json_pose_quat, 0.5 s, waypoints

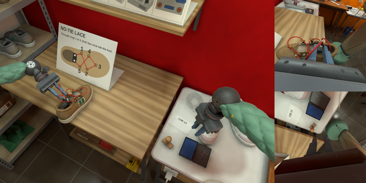R 570 -431 196, -11 24 -96, -90 -44 0, 24. L 641 242 129, -30 -82 -50, -94 34 0, 20. Base. Camera 151 -287 928, 60 16 -79, 24 -97 -1
{"right": {"position": [0.570, -0.431, 0.196], "rotation": [0.071, -0.842, 0.523, 0.112], "gripper": 0.024}, "left": {"position": [0.641, 0.242, 0.129], "rotation": [0.411, 0.495, -0.709, 0.288], "gripper": 0.020}, "base": [0.000, 0.000, 0.000]}

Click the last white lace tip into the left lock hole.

{"left": {"position": [0.660, 0.294, 0.167]}}
